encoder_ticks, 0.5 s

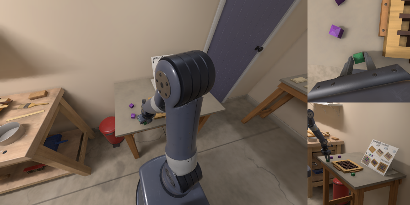R joints -10 23 120 7 20 -14, 415 75 32, 29 10 -95, 31 -95 0, 35. Torso joints 468. Base. Camera 17 131 653, 65 -20 -73, -29 -96 0
1931,2311,3408,2131,2277,1888,35,468,0,0,2048

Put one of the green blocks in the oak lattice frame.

1932,2297,3404,2122,2295,1895,0,468,0,0,2048
